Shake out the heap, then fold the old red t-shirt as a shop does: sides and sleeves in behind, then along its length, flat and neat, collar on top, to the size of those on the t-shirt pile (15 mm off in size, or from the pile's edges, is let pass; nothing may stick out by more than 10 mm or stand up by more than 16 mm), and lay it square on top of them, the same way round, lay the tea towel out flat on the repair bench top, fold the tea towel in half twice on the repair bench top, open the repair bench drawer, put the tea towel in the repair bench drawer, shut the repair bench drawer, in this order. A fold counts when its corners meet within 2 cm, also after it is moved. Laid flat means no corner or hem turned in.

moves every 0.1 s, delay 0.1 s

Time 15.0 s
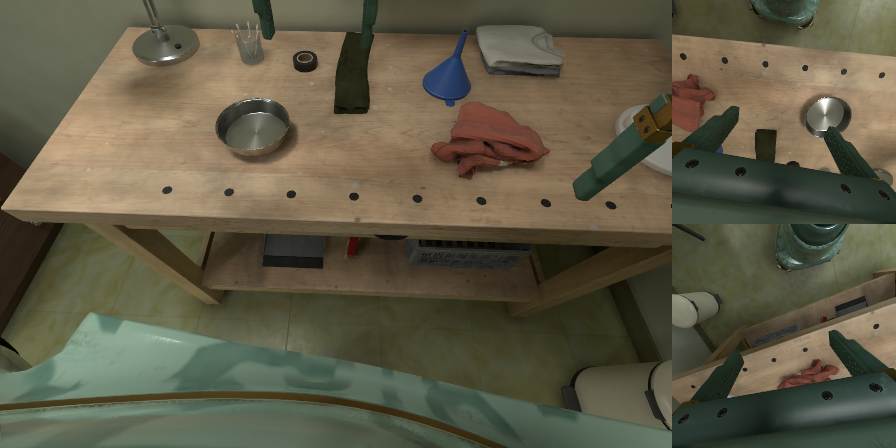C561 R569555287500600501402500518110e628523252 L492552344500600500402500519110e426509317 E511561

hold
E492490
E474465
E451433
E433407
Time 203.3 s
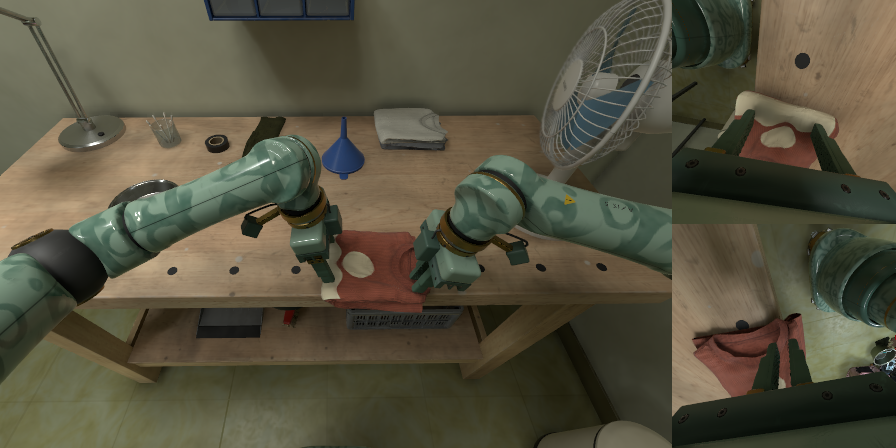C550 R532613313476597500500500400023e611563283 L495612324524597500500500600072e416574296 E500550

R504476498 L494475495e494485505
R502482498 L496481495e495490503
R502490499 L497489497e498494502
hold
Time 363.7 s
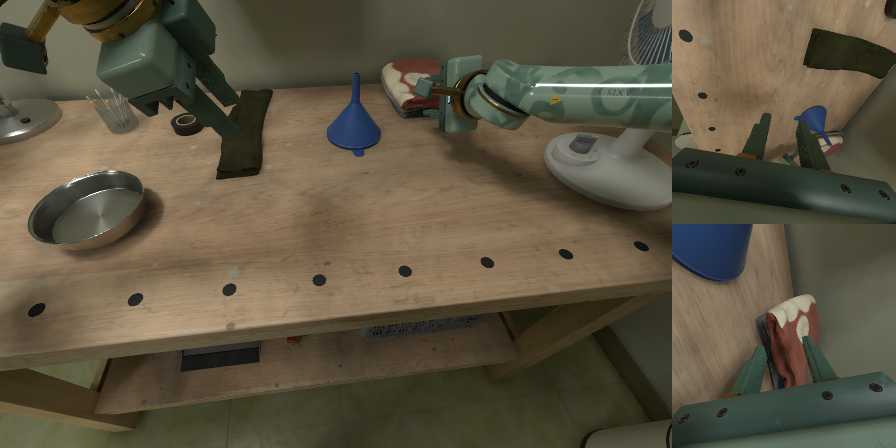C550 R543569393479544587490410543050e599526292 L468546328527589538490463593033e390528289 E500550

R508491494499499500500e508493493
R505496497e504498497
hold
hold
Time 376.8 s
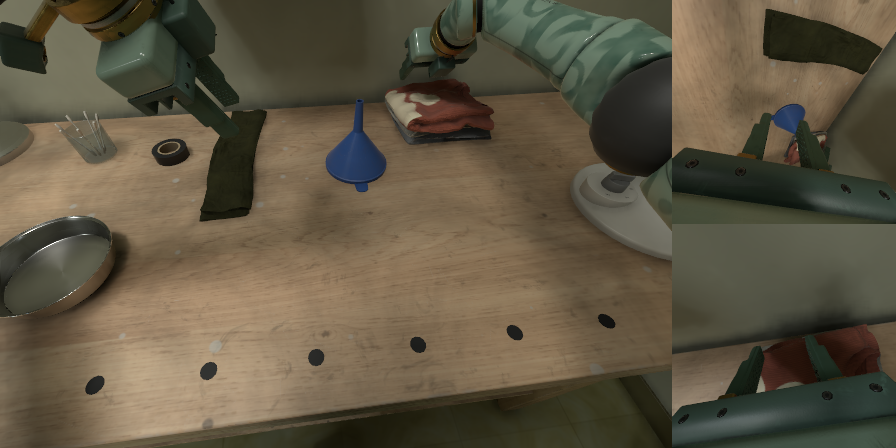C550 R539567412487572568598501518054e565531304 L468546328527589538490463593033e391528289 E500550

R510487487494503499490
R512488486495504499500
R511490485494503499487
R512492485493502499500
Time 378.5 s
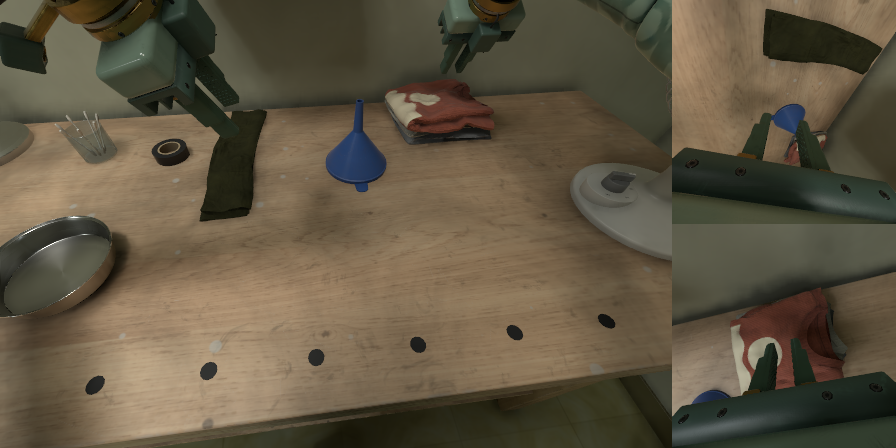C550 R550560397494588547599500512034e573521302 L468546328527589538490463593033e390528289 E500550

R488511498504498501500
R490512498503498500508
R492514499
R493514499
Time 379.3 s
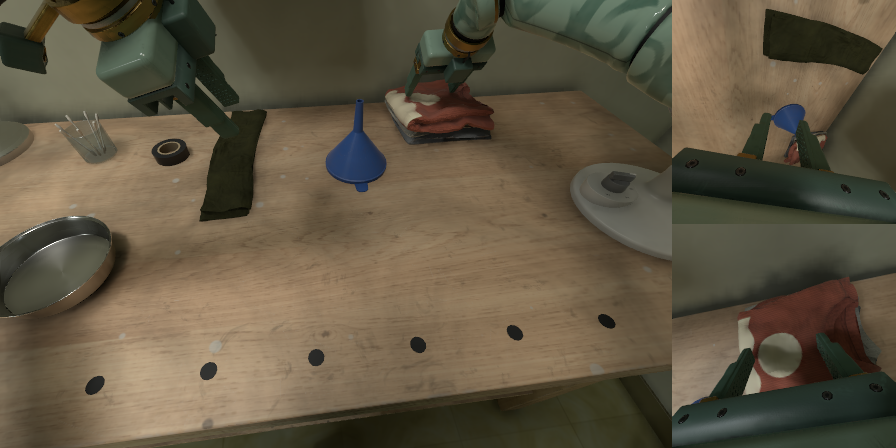C550 R543569397492585552599500515080e577525302 L468546328527589538490463593033e390528289 E500550

hold
R500500499
R500502499
R500504499
R500505499
R500505499
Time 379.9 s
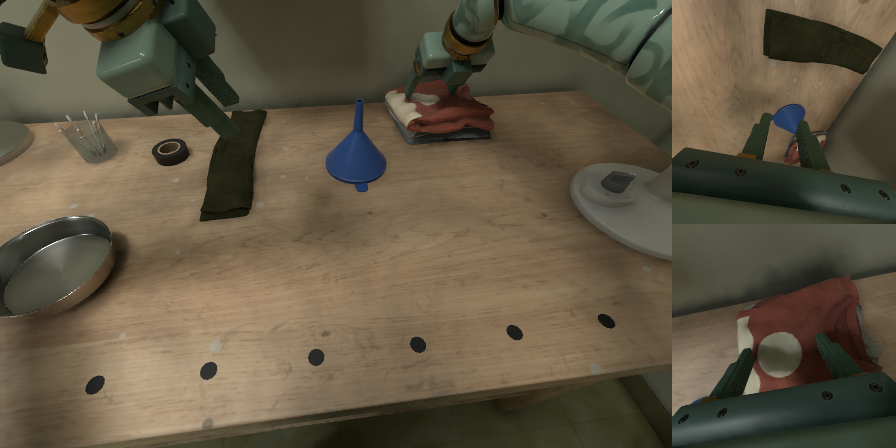C550 R543570397492585552599500515080e577526302 L468546328527589538490463593033e390528289 E500550

R500504500
R500505500
R499505499501499501500
R500505499
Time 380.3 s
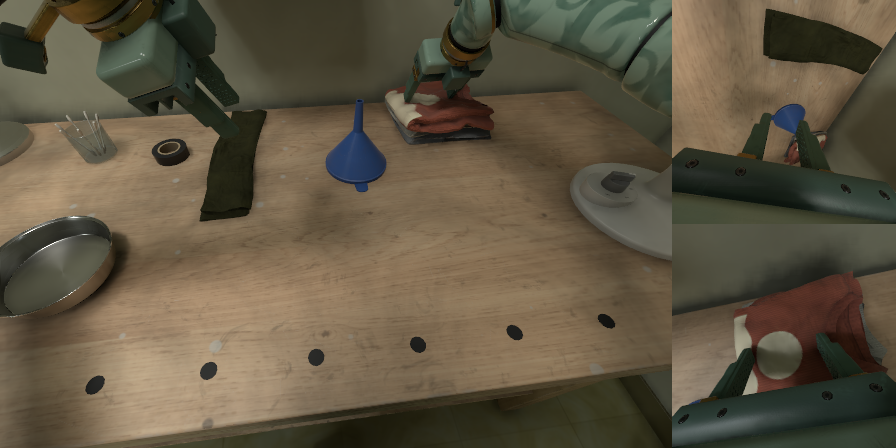C550 R543572397492585552599500515080e577527302 L468546328527589538490463593033e390528289 E500550

R500505499
R500505499
R500504499
R500503499
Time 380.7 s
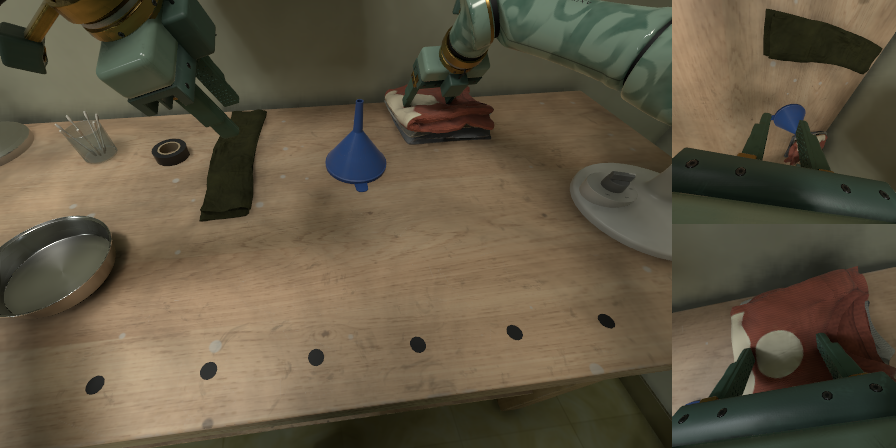C550 R543575397491585553599500516080e579528302 L468546328527589538490463593033e391528289 E500550

R500503499
hold
hold
hold
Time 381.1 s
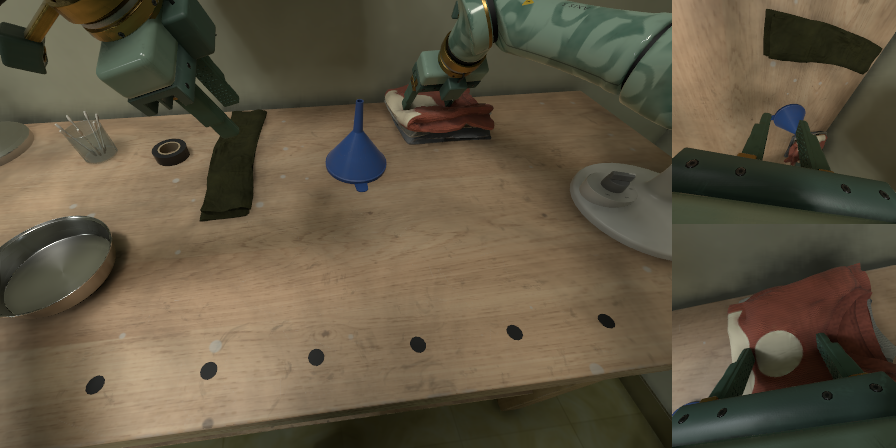C550 R543576397491585553599500516080e579529302 L468546328527589538490463593033e390528289 E500550

R500494500
R500487500
R500480500499500500500
R500477500499500500490
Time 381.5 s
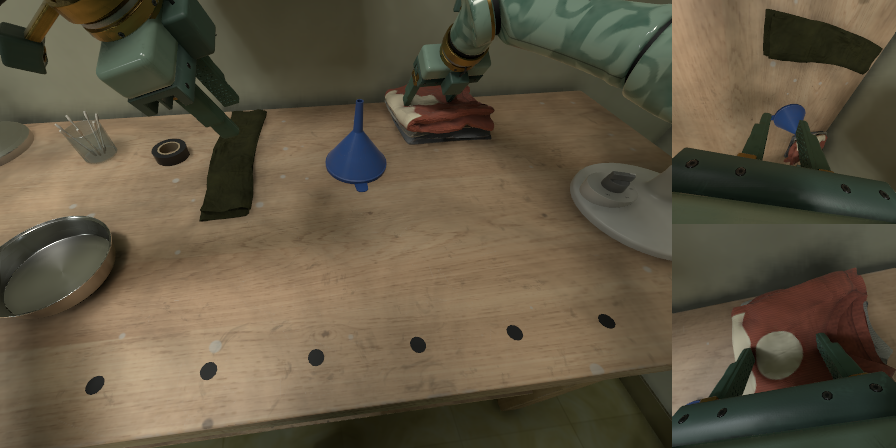C550 R543573397491585552599500516080e579528302 L468546328527589538490463593033e390528289 E500550

R501478500499501499486
R505480500499502499472
R512482501498503500500
R518484502497503500488
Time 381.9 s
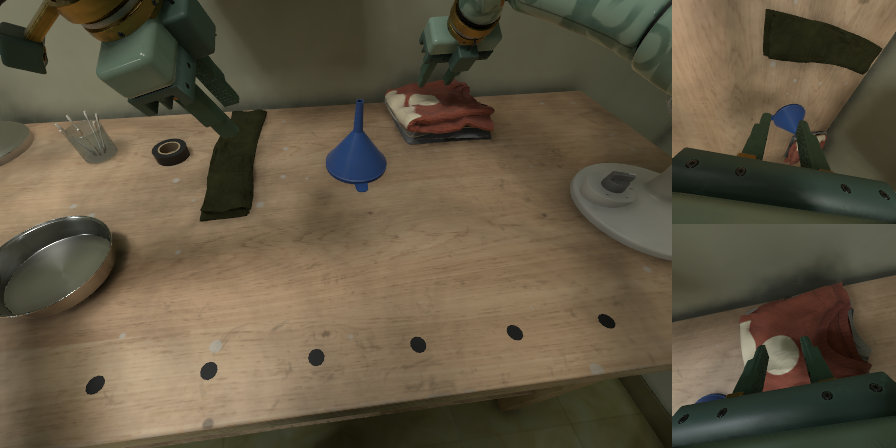C550 R544564397493586551599500514042e576523302 L468546328527589538490463593033e391528289 E500550

R518488502497503499500
R515493501498502499500
R508496500
hold
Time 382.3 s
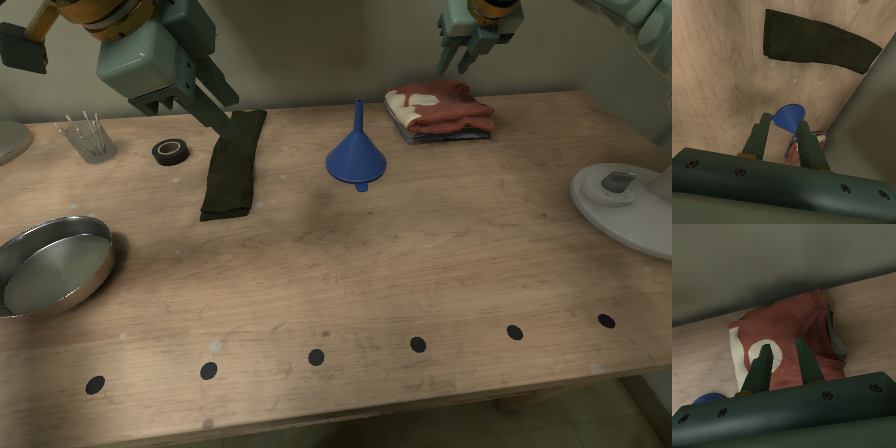C550 R551560398495588548599500511030e573521302 L468546328527589538490463593033e391528289 E500550

hold
hold
hold
B499500500
B491500500
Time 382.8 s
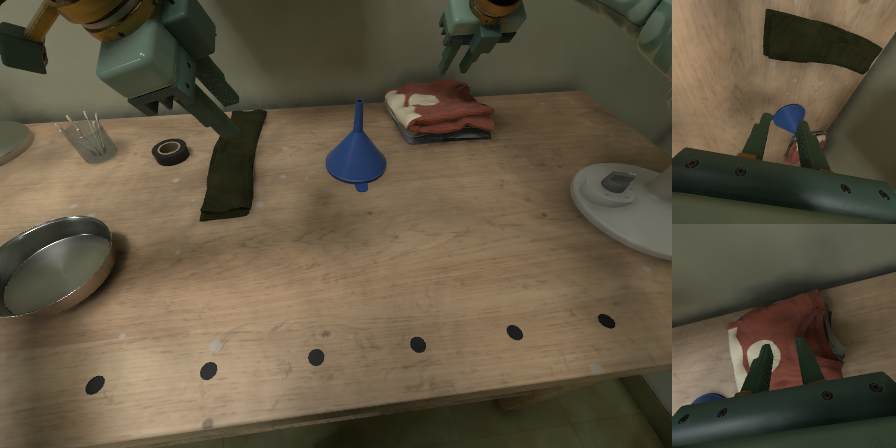C550 R551560398495588548599500511030e573521302 L468546328527589538490463593033e390528289 E500550

B476500500
B461500500
B453500500
B451500500
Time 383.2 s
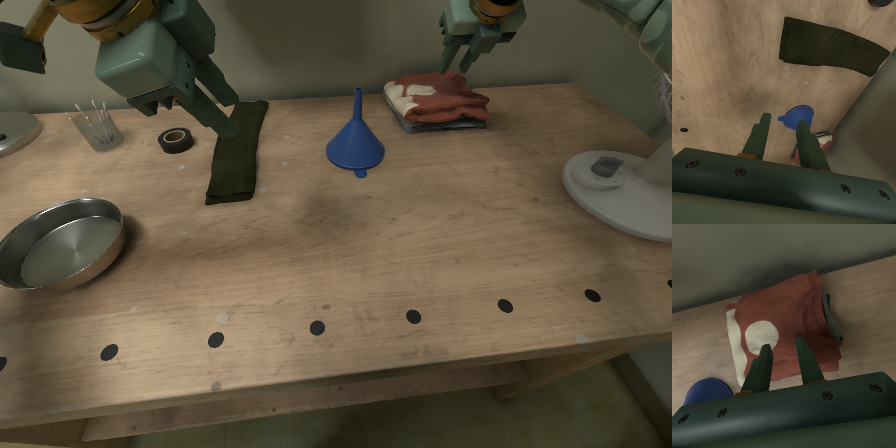C551 R551560398495588548599500511030e573521304 L468546328527589538490464593033e390528291 E500550

B458500500
B472500500
B488500500
hold
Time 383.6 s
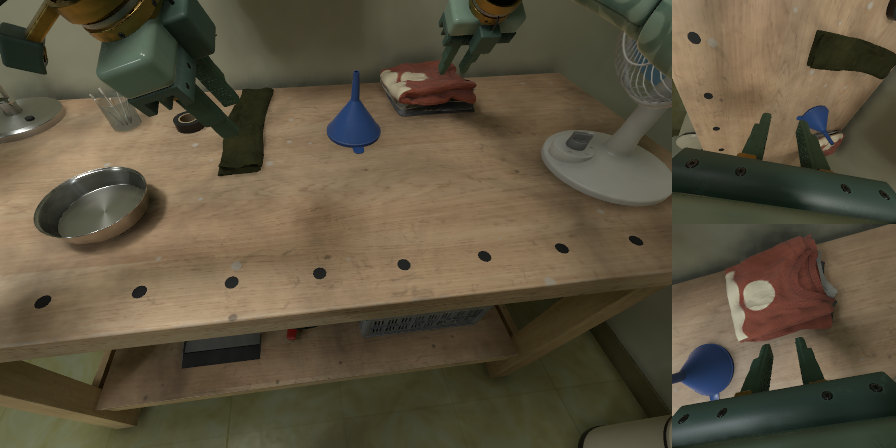C550 R551559398495588548599500511030e573521303 L468546329527589538490463592033e390528290 E500550

hold
hold
hold
hold
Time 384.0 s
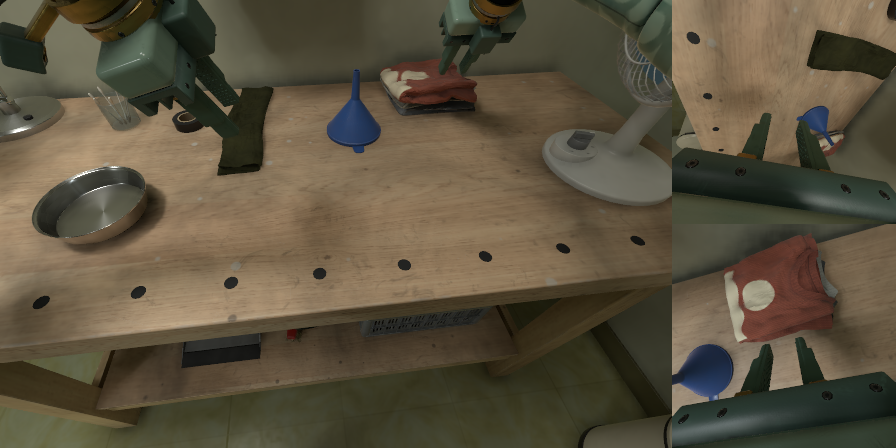C550 R551560398495588548599500511030e573521302 L468546328527589538490463593033e390528289 E500550

hold
R495502507505499501514
R490504514511498501528 L500499499
R489507517513498502500
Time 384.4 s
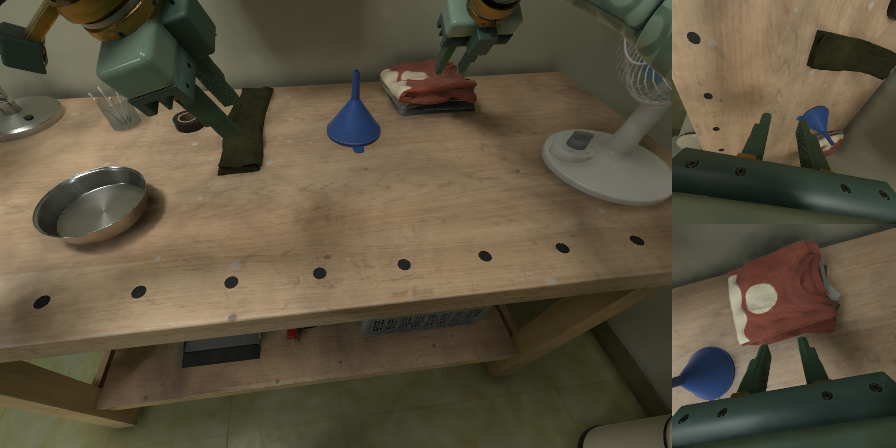C550 R550560400494585552599500512051e573522302 L468546328527589538490463593033e391528289 E500550

R490507517513498502511
R491508516512498502500
R492509514510498501509
R493511514507499501500
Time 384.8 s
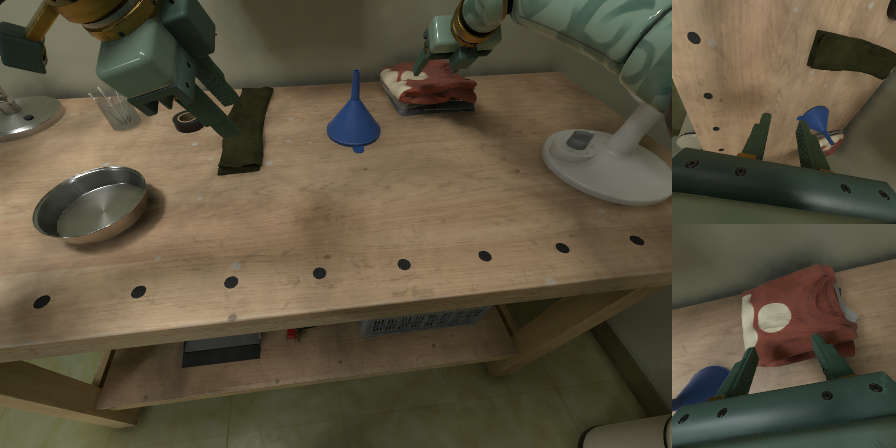C550 R546564407490574566599500514078e575527302 L468546328527589538490463593033e390528289 E500550

R494510513506499501500
R496507507
hold
hold
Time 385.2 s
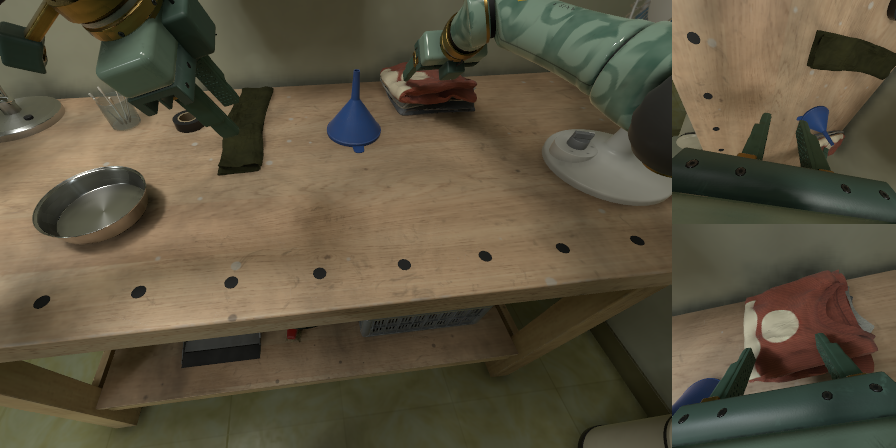C550 R543568412489570571599500516078e572532303 L468546328527589538490463593033e390528288 E500550

hold
R501500500
R501502500
R500503499
R500504499
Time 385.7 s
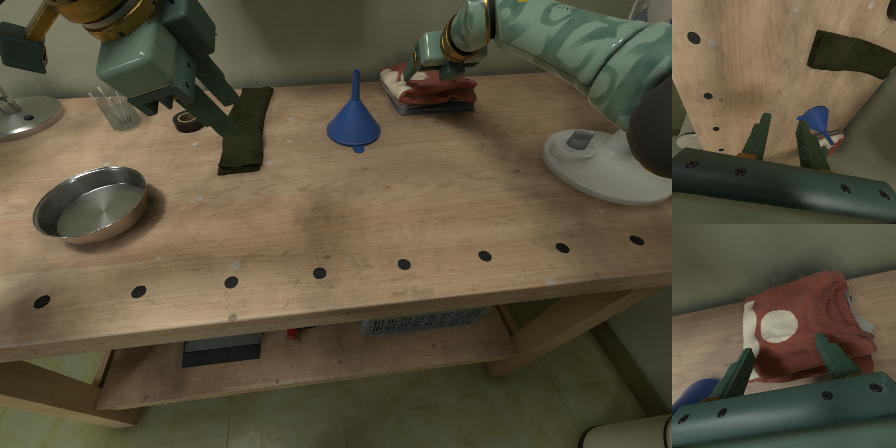C550 R544568412489570571599500516078e572532304 L468546328527589538490463593033e391528289 E500550

R500505499
R500505499
R500505499
R500505499
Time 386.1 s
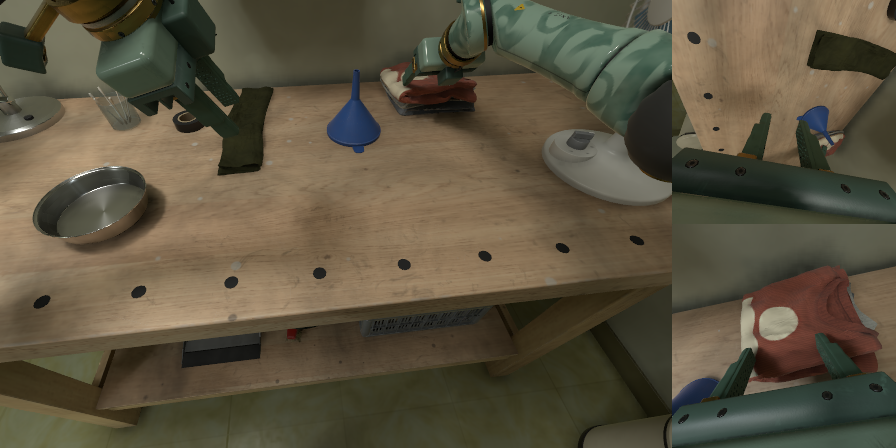C550 R544570412489570571599500516078e573533304 L468546328527589538490463593033e390528289 E500550

R500505499
R500505499
R500505500
R500505500
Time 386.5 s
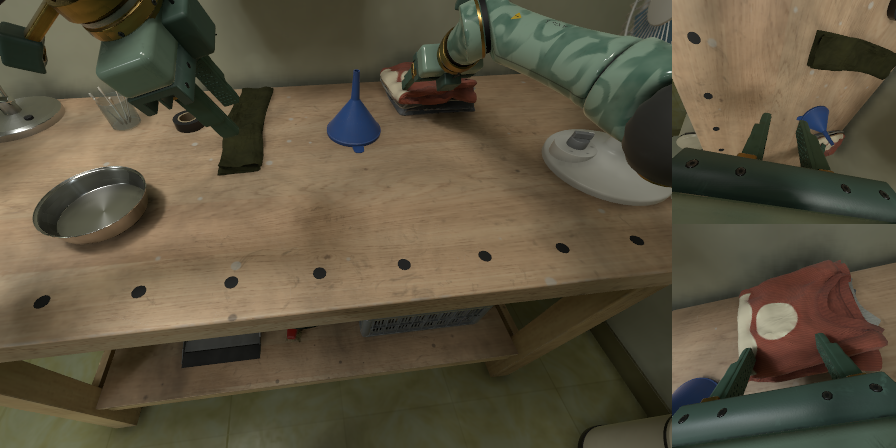C550 R544573412489570571599500515078e573534304 L468546328527589538490463593033e390528289 E500550

R500504499
R500503499
R500503499
hold
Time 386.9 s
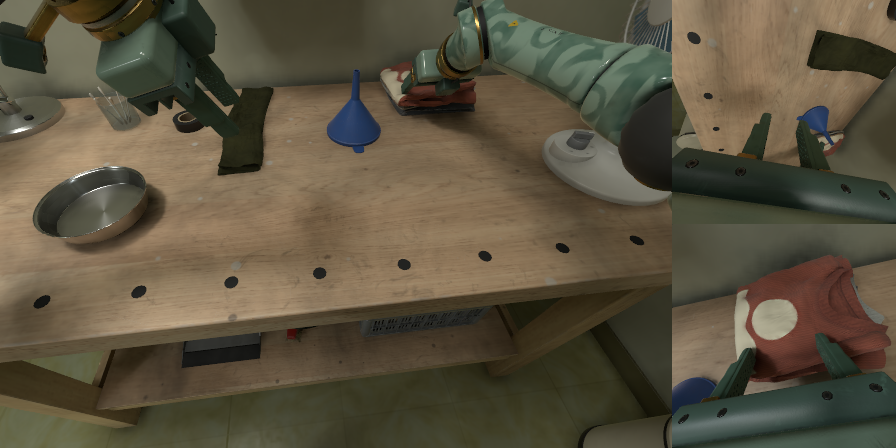C550 R544575412489570571599500515078e573536304 L468546328527589538490463593033e390528289 E500550

hold
hold
R500493499
R500486499
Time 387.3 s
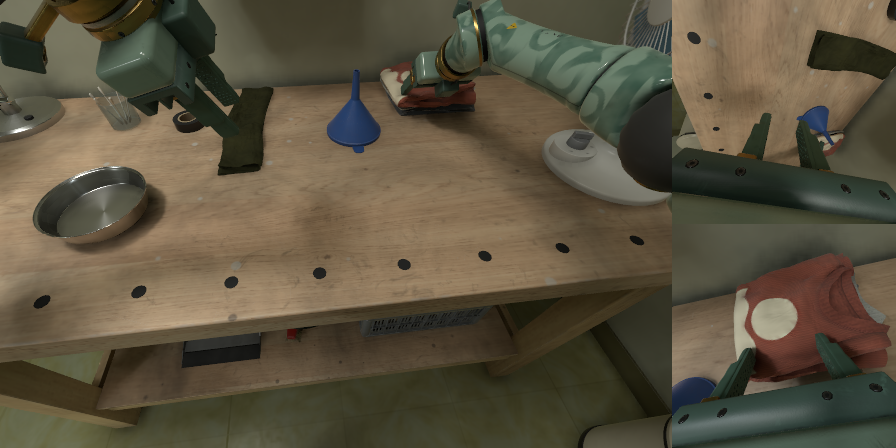C550 R544576412489570571599500516078e573536304 L468546328527589538490463593033e390528289 E500550

R500479499
R500476498501499499497
R500481497502497495500
R502488497502495492500
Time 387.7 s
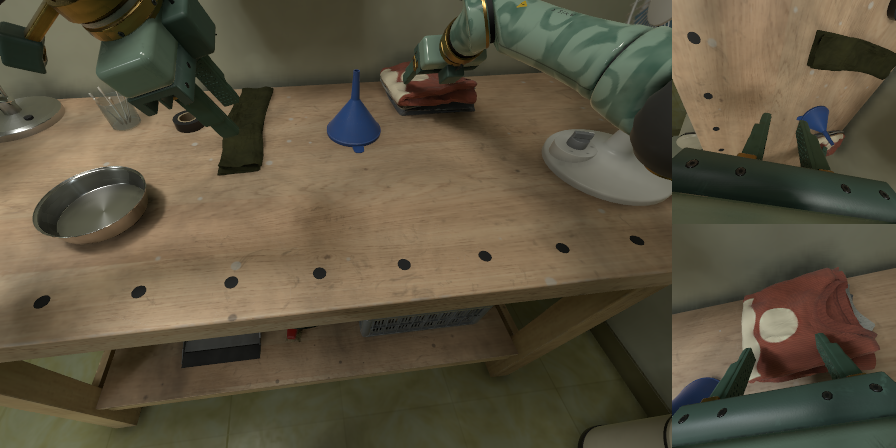C550 R544568411489569571599499516076e574532303 L468546328527589538490463593033e391528289 E500550

R504493496502493489500
R506493494503491486496
R507494491504490485500
R509495490504491486497
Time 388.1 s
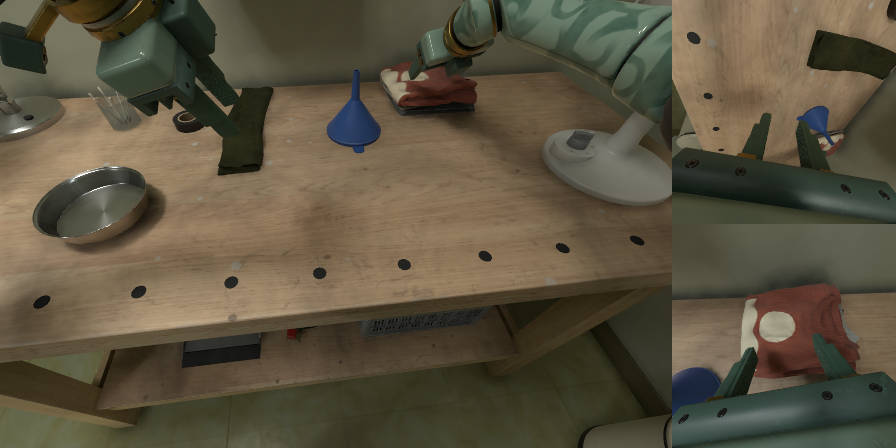C550 R545564410493568573595482526071e577528302 L468546328527589538490463593033e391528289 E500550

R510495490504491486500
R511495490503491486497
R511496489503491485500
R511497489504491485500
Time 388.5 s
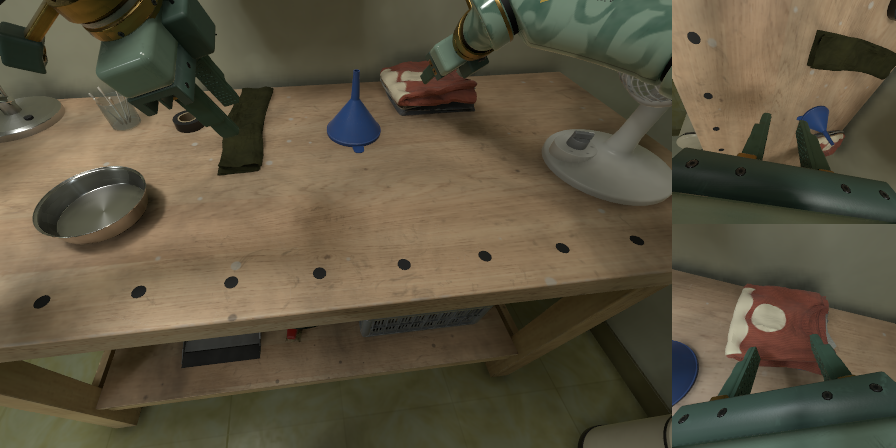C550 R550562406497564577584461536065e585525299 L468546328527589538490463593033e390528289 E500550

R512497491504491486500
R512497493503490486495
R511497494503491486500
R510498496503491486500
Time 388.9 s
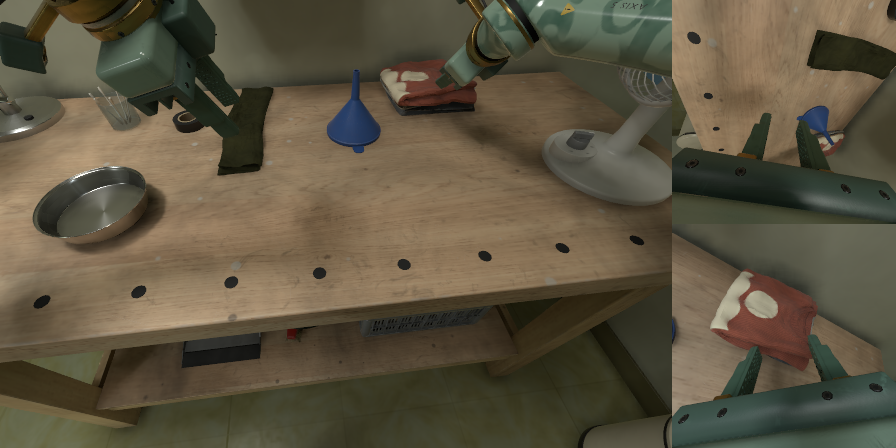C550 R555561402500560580567441544060e592522296 L468546328527589538490463593033e390528289 E500550

R510499498504491485500
R510500498504491485495
R511502499503491486500
R511504499503491486500
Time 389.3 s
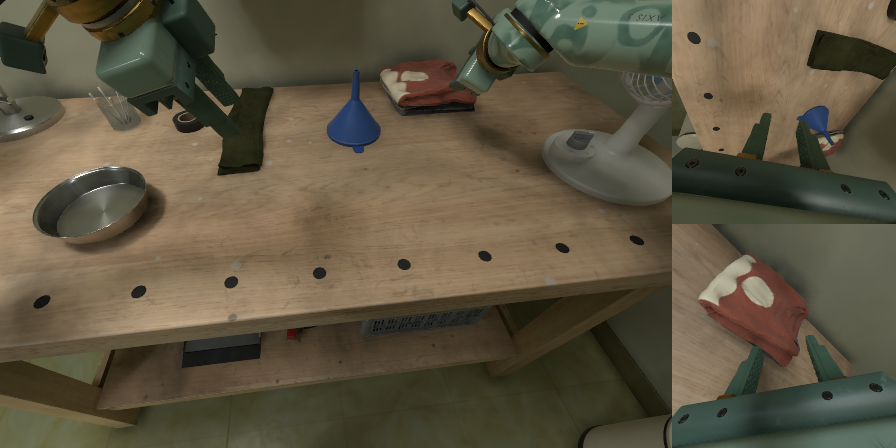C550 R559561401502555584546425548055e596521293 L468546328527589538490463593033e390528289 E500550

R510506500504490486500
R510507500504490486496
R511508500504491485500
R511508500504492486500e504501498
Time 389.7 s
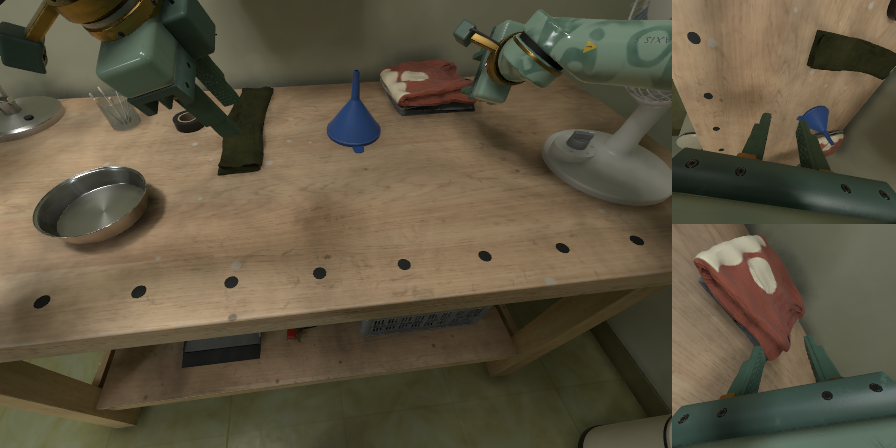C550 R564563401501550587521415548051e599522292 L468546328527589538490463593033e390528289 E500550

R509507500503493489500
R506504499502495492500
R504503499501497496500
hold
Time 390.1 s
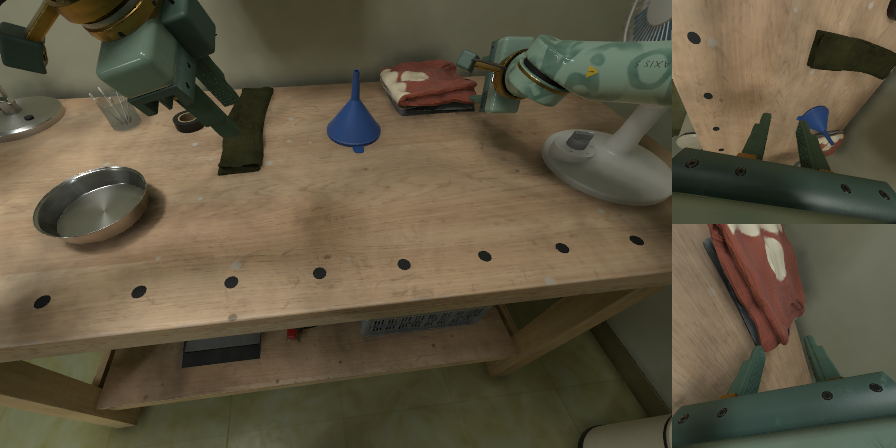C550 R568567402500545589501411545051e601523291 L468546329527589538490463593033e390528289 E500550

hold
hold
hold
R499499502500500500497
R499499505500500500496
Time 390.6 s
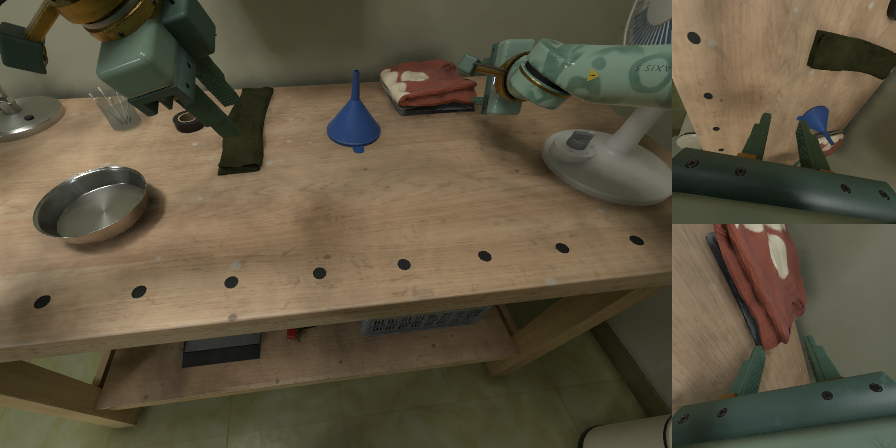C550 R568567402500545589500411545051e601523290 L468546329527589538490463593033e390528289 E500550

R499500507
R499500509
R499500510
R499501510500500499497
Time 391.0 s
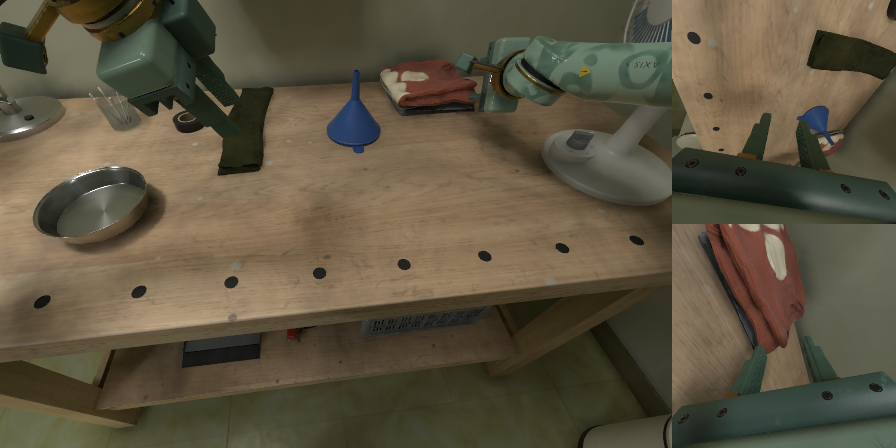C550 R568567405500545589500411545047e599524292 L468546329527589538490463593033e390528289 E500550

R500502510
R499502510
R500503508
R500505506
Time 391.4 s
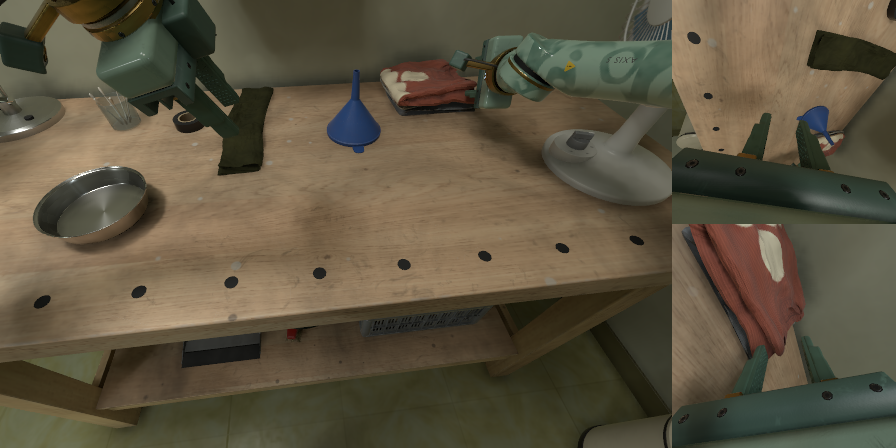C550 R567568410500545589499411545044e594525295 L468546329527589538490463593033e391528289 E500550

R501506503
R500505501
R500502500
hold
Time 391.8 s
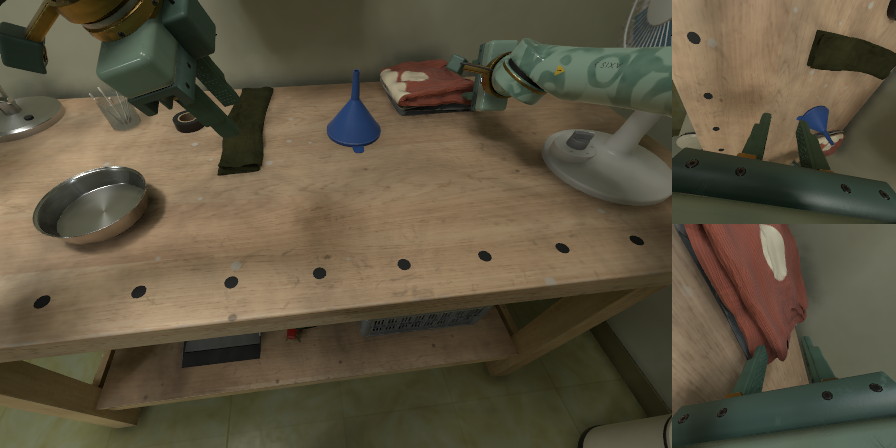C550 R567571412500545589499411545044e592528297 L468546329527589538490463593033e390528289 E500550

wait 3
R500500500
R500501501
R499502502500500501500
R499501504
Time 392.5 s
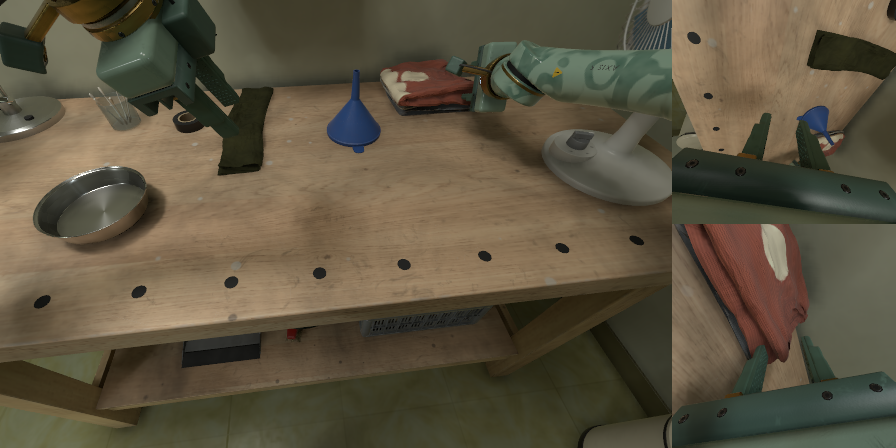C550 R567572412500545589499411545044e592528297 L468546329527589538490463593033e390528289 E500550

R500499505
R500498505
R500498505
R500499505
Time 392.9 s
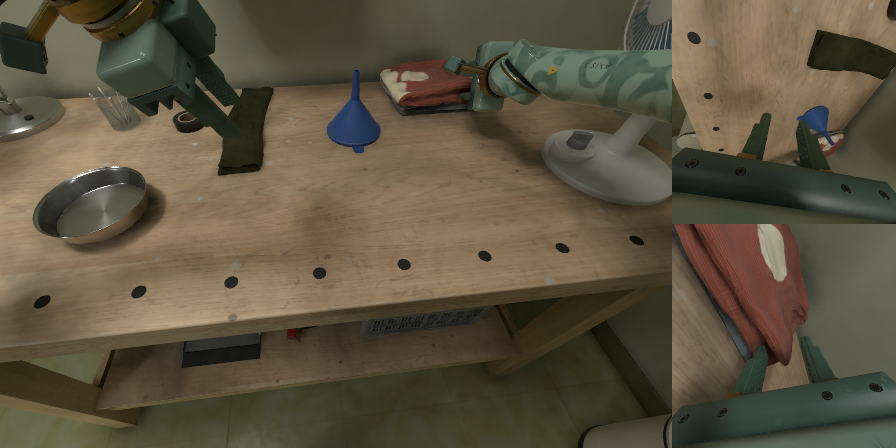C550 R567572414500545589500411545044e590529298 L468546329527589538490463593033e390528289 E500550

R500499504
R500498504
R500498503
hold
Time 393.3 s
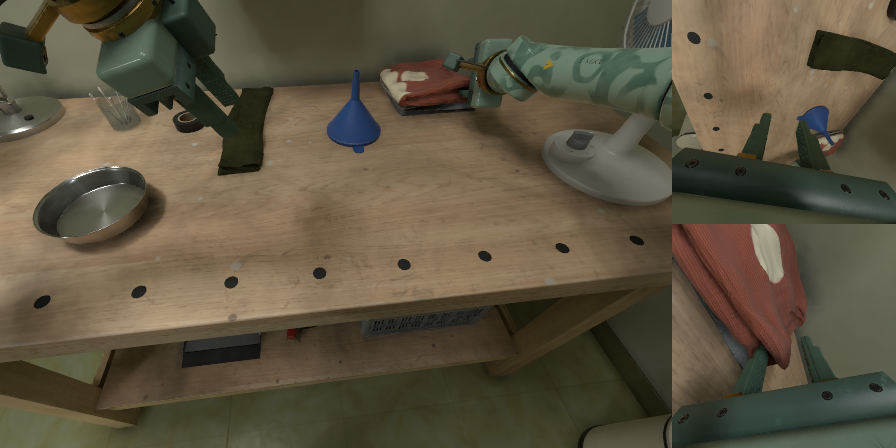C550 R567572416500546589500411546044e587530299 L468546329527589538490463593033e390528289 E500550

R500499500
hold
hold
R500497500
R500495500
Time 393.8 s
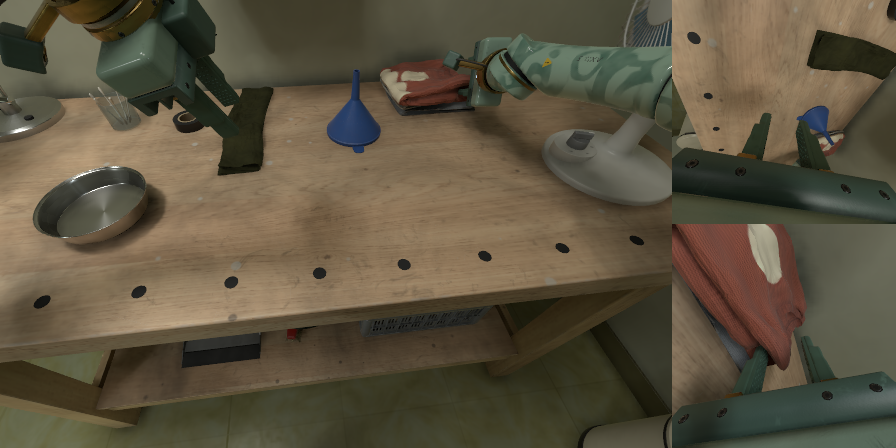C550 R567571417500546589500411546044e586530299 L468546329527589538490463593033e390528289 E500550

R500493500
R500492499
R500493498
R501494496
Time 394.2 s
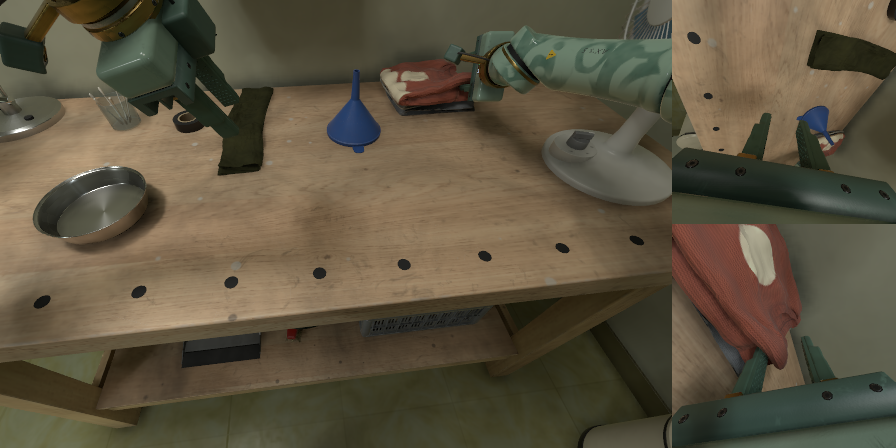C550 R567569417500546589500411546044e586529299 L468546329527589538490463593033e391528289 E500550

R501495492
R501497489500501500500
R500498487
R500498487500500500503
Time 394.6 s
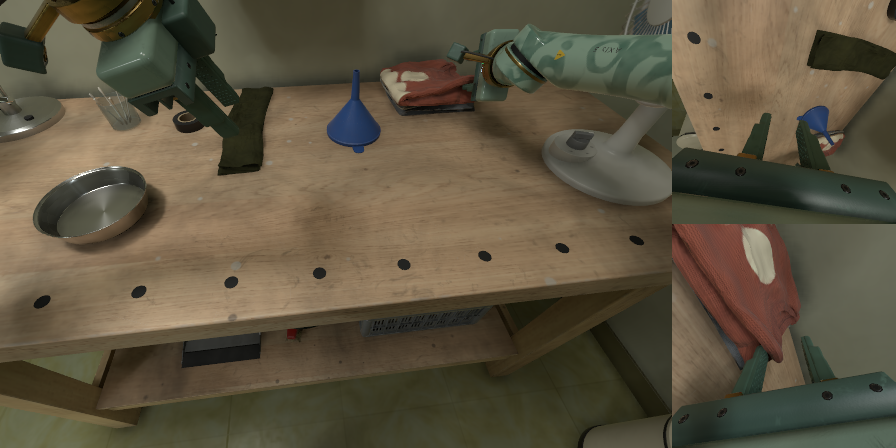C550 R567567413500545589500411545044e590527298 L468546329527589538490463593033e390528289 E500550

R500498486
R501499485500500500505
R501499483e513492491
R500499483500500500506
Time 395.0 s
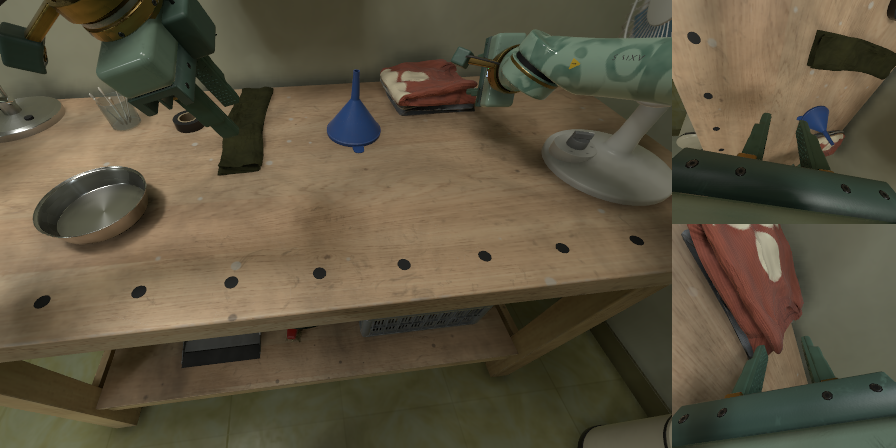C550 R568567407500545589500411545044e596525294 L468546329527589538490463593033e390528289 E500550

R500499486
R501499490
R500500494
hold
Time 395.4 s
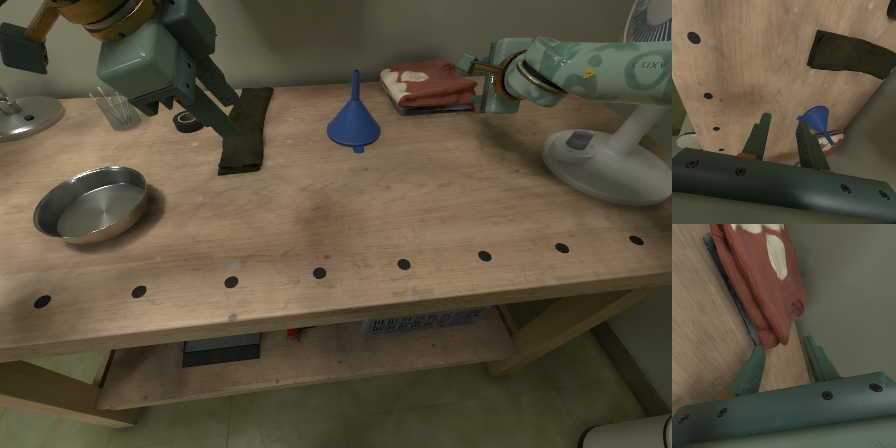C550 R568567402501545589500411545050e600522291 L468546329527589538490463593033e390528289 E500550

hold
hold
R499497498499502503497
R498495496497505506494
R497493494496509510500
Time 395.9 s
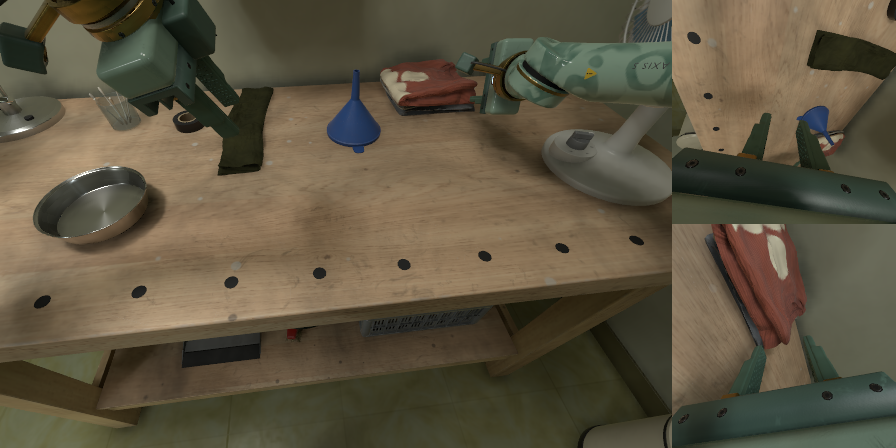C550 R568567402501546589502411546047e600522291 L468546329527589538490463593033e390528289 E500550

R495492492495511512497
R495492492495511513500
R495492493495512513496
R494492494494512514500
